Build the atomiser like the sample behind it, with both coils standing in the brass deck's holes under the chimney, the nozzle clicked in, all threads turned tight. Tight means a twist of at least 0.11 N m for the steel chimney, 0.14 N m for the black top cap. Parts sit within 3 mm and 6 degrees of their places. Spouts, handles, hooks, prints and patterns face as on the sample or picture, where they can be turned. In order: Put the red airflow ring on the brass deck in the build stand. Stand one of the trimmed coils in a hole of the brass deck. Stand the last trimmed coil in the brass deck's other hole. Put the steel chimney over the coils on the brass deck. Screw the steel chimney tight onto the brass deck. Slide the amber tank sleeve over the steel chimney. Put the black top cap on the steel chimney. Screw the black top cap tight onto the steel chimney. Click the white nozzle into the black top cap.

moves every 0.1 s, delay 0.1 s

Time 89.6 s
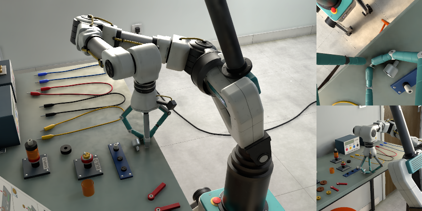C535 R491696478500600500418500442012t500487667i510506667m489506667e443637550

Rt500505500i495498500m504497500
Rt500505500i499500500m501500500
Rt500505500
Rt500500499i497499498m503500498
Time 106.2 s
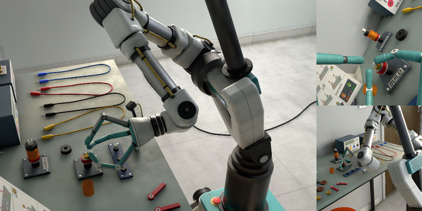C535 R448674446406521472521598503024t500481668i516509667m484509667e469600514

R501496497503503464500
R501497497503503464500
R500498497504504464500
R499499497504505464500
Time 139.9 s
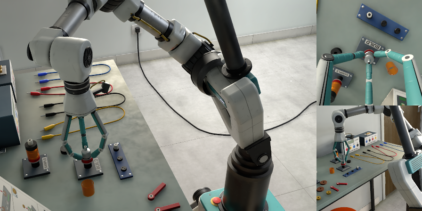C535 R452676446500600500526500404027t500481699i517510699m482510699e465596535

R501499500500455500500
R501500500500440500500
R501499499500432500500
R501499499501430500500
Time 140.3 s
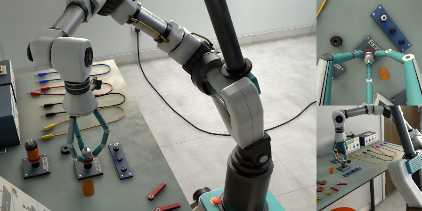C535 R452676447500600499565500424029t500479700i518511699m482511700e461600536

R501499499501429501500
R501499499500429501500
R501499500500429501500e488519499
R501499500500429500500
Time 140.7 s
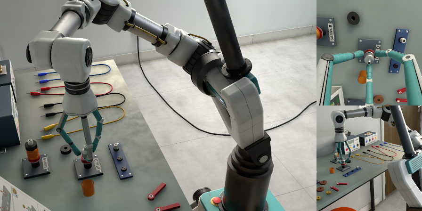C535 R452676446500600500600500497029t500479700i518511699m482511700e456607536

R502499499501429500500
R502499499501429500500e491517496
R501500499500429501500
R501499500500429500500
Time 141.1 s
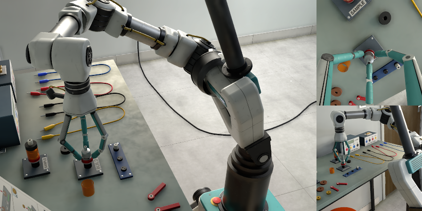C535 R452676447500600500569500572029t500479700i518511699m482511700e453613535

R501499500500429500500
R501499500500429500500e493515498
R502499499500429501500
R502499499500429501500
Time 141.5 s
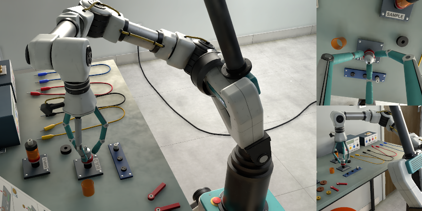C535 R452676447500600500493500600029t500479700i518511699m482511700e450618535

R502499499500429501500
R501500499501429500500
R501499499501429500500e495514497
R502499500501429500500
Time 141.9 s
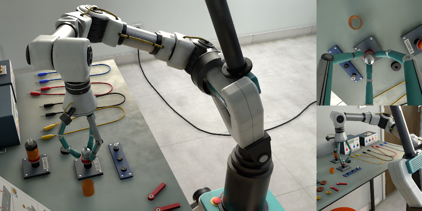C535 R452676446500600499428500569029t500479700i518511699m482511700e449622534

R501499500500429500500e498505499
R501499500500429500500e500499501
R501498500500429500500
R502498499500429501500
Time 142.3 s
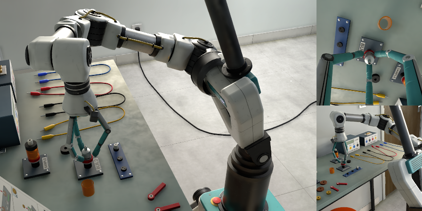C535 R452676447500600500402500483029t500479700i518511699m482511700e448624533

R501499499500429501500
R501500499501441501500
R501499499501464500500
R501499499501484500500
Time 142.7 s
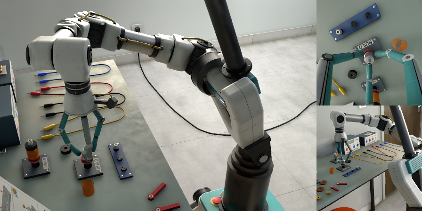C535 R452676446500600499444499417029t500479700i518511699m482511700e447627533

hold
Rt500506500i497497501m505497500
R502499500
Rt500506500i496497500m505497500
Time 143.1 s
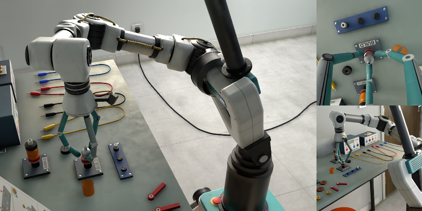C535 R452676446500600500457500410027t500480700i517510699m483510700e447627532

Rt500501500i494497500m501499500
Rt500503499i497498499m503498499
Rt500507498i492496497m509495497
Rt500510496i489494495m512493495
Rt500509497
R501499499500512500500i490494496m511492496e501497502
R501499499499533500500
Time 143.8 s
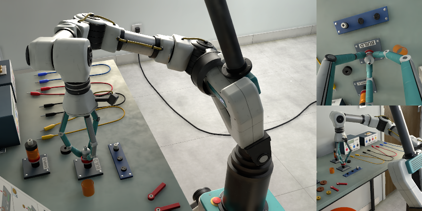C535 R452676447500600500457500410019t500485699i514508700m486509700e447627532

R501498500499553500500
R501499500500563500500
R501499499500567500500
R501499499500567500500e504489504
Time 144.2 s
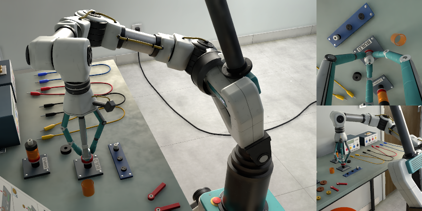C535 R452676447500600500419500441019t500485699i514508700m486509700e448625533

R501499500500568500500
R501498500500568500500t500510497i487494496m512491495
R501499500500568500500t500511497i485493495m513490495
R501498500499568500500t500512496m513490494
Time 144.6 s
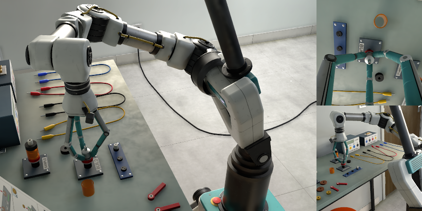C535 R452676447500600500401500517019t500485699i514507700m487509700e449621534

R502499500499568500500t500510496i487495495m511491495e504490504
R502499500500568500500t500509497i489495496m510492496
R502498500500568500500t500510497i487495496m511491496
R502499500500567500500t500509497i488495496m510492496
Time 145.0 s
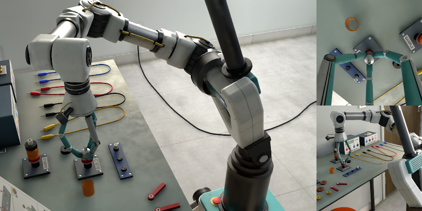C535 R452676446500600499443500582019t500484699i514507700m487508699e451617535

R502498500500567500500t500511497i487495496m511491496
R502498500500568500500t500509497i488495496m510491496e509484501
R502498499500568500500
R502498500500568500500t500511497i487495496m511491496
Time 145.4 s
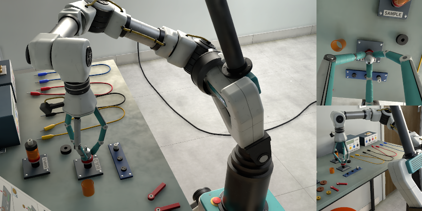C535 R452676447500600500519500598019t500484699i514507700m487508699e453612536

R502499499500568500500t500509497i490496496m509493496
R502498500500568500500e509486500
R502498499500568500500t500510497i489495496m511492496
R502498500500567500500t500512496i487494495m512491495
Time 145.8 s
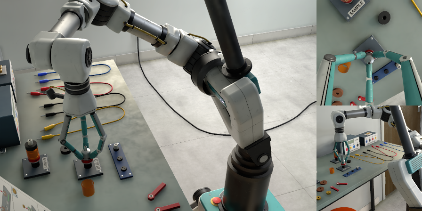C535 R452677447500600500578500563019t500484699i514507699m486508699e457607536

R501499499500567500500t500513496i486494495m514490494e512484499
R502498500500568500500
R502498500500568500500t500509498i491496497m510492496e508490498
R502498499500568500500
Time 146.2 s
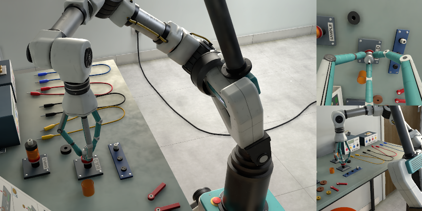C535 R452677447500600500598500479019t500484699i513507699m486508699e461600536

R501498499500568500500t500510497i490495497m512492496e500500499
R501498499500568500500e501499499
R501499500500556500500t500511496i489494496m513491495
R501499500500535500500t500512496i488493495m514490494
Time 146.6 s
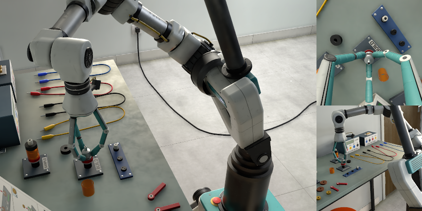C535 R452676446500600500553500415019t500484700i513507699m486508700e463598536

Rt500510497i488494496m512490495
Rt500508498i491495497m510492496
hold
hold
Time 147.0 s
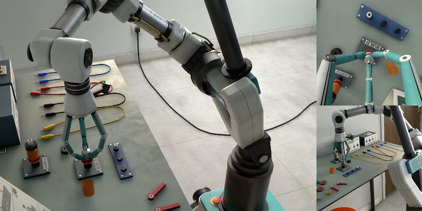C535 R452677447500600500525500403019t500484699i513508699m486508700e464597535

hold
Rt500507498i493496498m508494497
Rt500502499i498499499m503498499
Rt500499500i501500500m499500500
Rt500499500i501501500m499500500
Rt500498500i501501500m498501500
Rt500497500i502501500m498501500
Rt500496500i503501500m497501500
Rt500498500i503501500
Rt500499500m499501500
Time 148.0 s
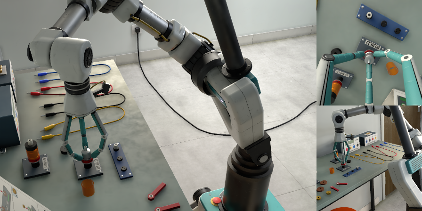C535 R452676447500600500525500403027t500480700i517509700m482510700e464597535

hold
R501499499500499500500
R501499499500492501500
R502499499500481501500
R502499500500463500500
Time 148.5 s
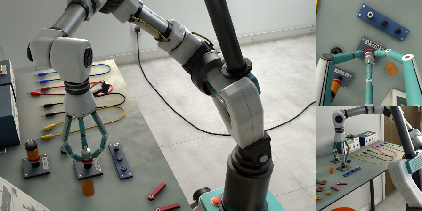C535 R452676446500600500530500404030t500479700i518510700m481511700e464597535

R502499500500446500500
R501499499500435500500
R501499499500431500500
R501499499500430501500
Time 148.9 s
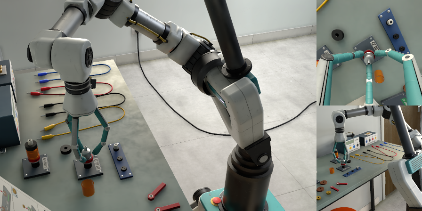C535 R452676446500600499580500439030t500479700i518510700m481511700e460602536

R501499500500429501500e488518499
R501499500501429501500
R501499499501429501500
R501499499501429500500
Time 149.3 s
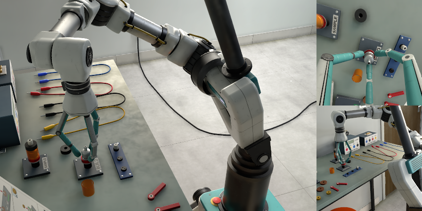C535 R452676447500600500598500518030t500479700i519510700m481511700e456608536

R501500499500429500500
R501499500500429500500e491517499
R502499500500429501500
R502499499500429501500
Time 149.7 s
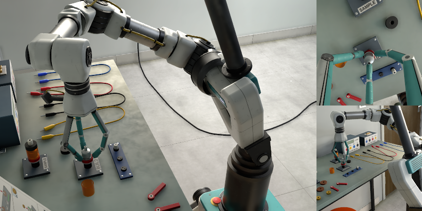C535 R452677447500600500553500585030t500479700i519510700m481511700e452614535

R502499499501429500500
R501499499501429500500
R501499500501429500500e494514497
R501499500500429500500
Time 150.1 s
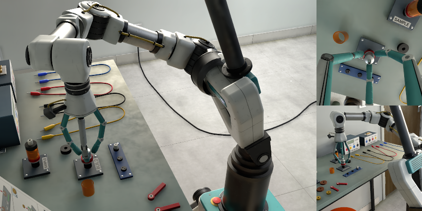C535 R452677446500600500472500596030t500479700i519510700m481511700e450619534

R501499500500429500500
R501499499500429500500
R501498499500429501500e496511497
R502499499500429500500
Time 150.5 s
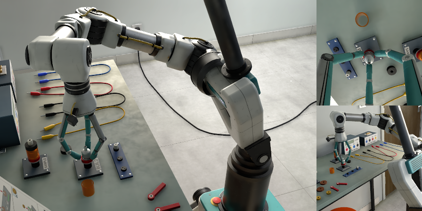C535 R452677447500600500410500544030t500479700i519510700m481511700e448623533

R502499500500429500500e500500500
R502500500501429500500
R501499500500429501500
R501499499500429501500e497508498
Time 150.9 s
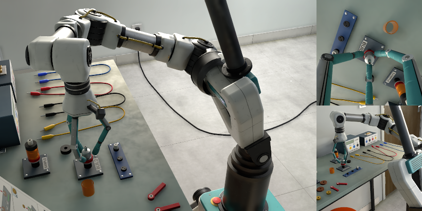C535 R452676447500600500407500463030t500479700i519510700m481511700e448624533

R501499499500433500500
R501499499501452500500
R502498499500474500500
hold
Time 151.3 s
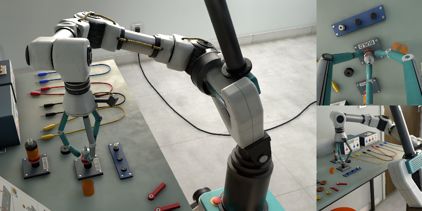C535 R452677446500600500453500412030t500479700i519510700m481511700e447627533

R501499500t500503500i497499500m503498500
Rt500505500i495497500m505497500
Rt500505500i495497500m505497500
Rt500505500i495497500m505497500
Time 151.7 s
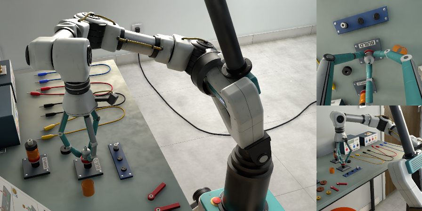C535 R452676446500600499457499410022t500483700i515508700m485509700e447627533

Rt500502499i496498498m504498498
Rt500506497i491495496m509495496
Rt500510496i486492494m514492494
Rt500511496i485492494m515491494
R502499500500504500500
R502499500500522500500
R501498500500543500500t500510497
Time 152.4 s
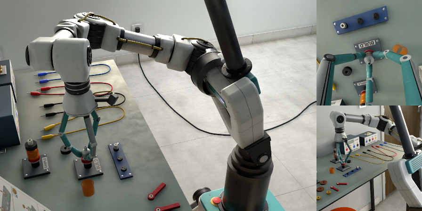C535 R452677446500600499454499411019t500484698i513508699m486508699e447627533

R501498499500559500500i486492495
R501498499500565500500e503491502
R501498499500567500500
R502499500500568500500i485493495m513490495
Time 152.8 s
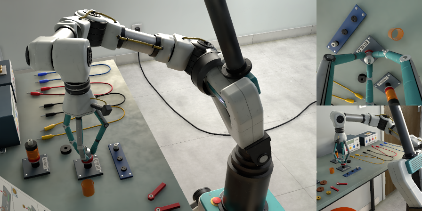C535 R452677446500600500409500458019t500484699i514507699m487509699e448625533

R502499500500568500500e504489503
R502498500500568500500
R501498500500568500500
R501498500500568500500
